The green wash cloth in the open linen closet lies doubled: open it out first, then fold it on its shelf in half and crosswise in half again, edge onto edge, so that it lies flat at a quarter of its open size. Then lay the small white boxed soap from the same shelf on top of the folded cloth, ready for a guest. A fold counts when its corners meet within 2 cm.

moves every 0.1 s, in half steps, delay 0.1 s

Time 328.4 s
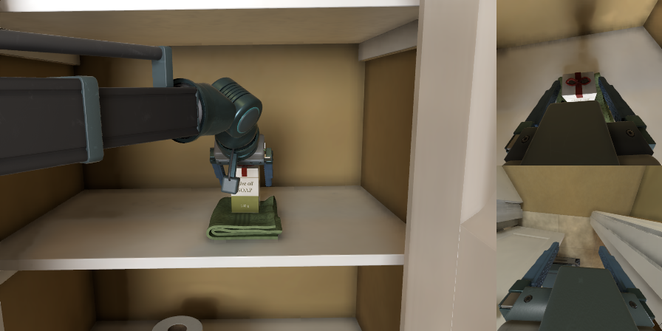C510 R591567176501600500501500400080e566504175 L497543442506561579600500492076e479504371

L494492469502500501500
L493492448503500499500
L491490432503500499500
L492490422
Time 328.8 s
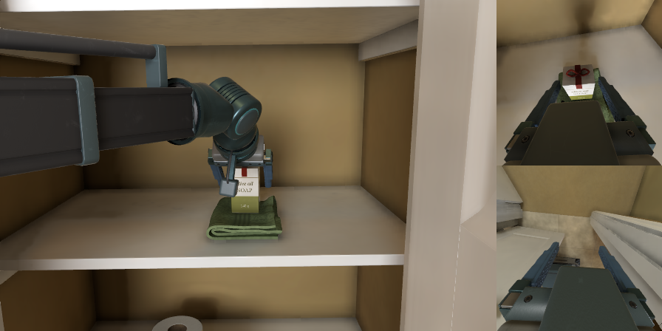C510 R591567176501600500501500400080e566504175 L496542434507560580600500492076e477504361

L494490421503500499500
L496490421504500500500
L498490422
L500490423503498499500
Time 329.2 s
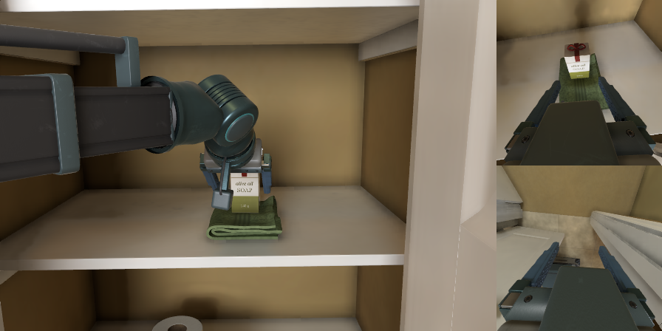C510 R591567176501600500501500400080e566504175 L496541417507558581600500492076e475504344

L501490421503498499500
L501490421503498499500
L500492423502496501500
L504492429502496501500
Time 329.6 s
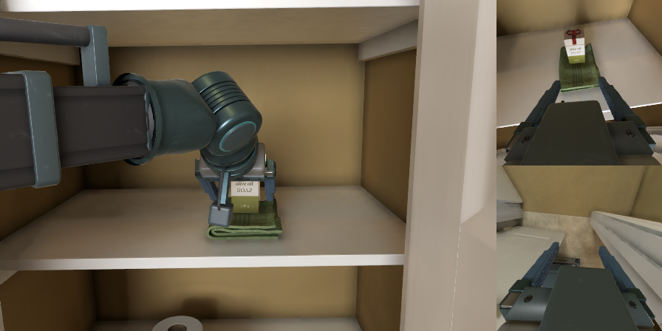C510 R591567176501600500501500400080e566504175 L496539401506556583600500493076e475504328

L503492440503498499500
L502494457
L500496476
L500496491500498500500
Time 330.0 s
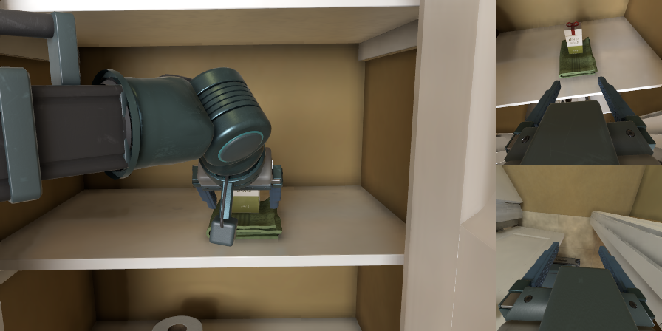C510 R591567176501600500501500400080e566504175 L497539389505554584600499495076e475504320

hold
L501496498500500500500
hold
L498498499
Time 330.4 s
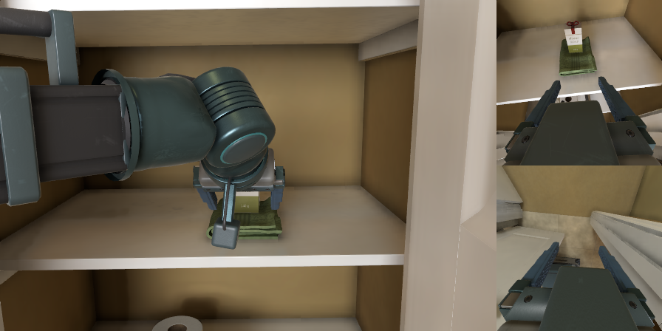C510 R591567176501600500501500400080e566504175 L497538389504554584600500495076e476504319

hold
hold
hold
hold
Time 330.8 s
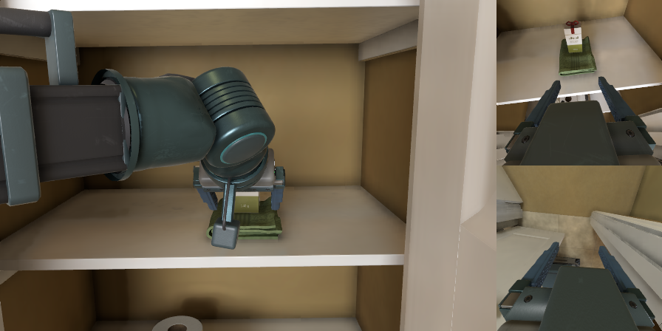C510 R591567176501600500501500400080e566504175 L497539389504554584600500495076e476504319

hold
L498496499
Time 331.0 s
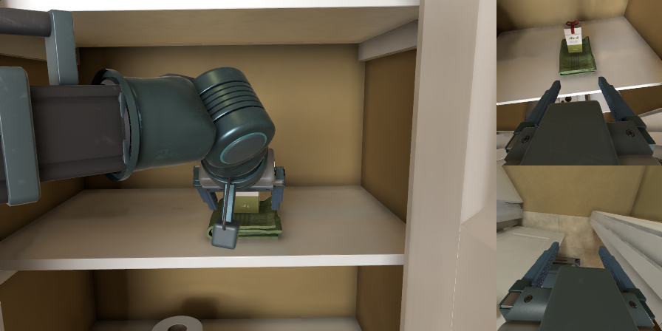C510 R591567176501600500501500400080e566504175 L497539389504554584600500495076e476504319

done
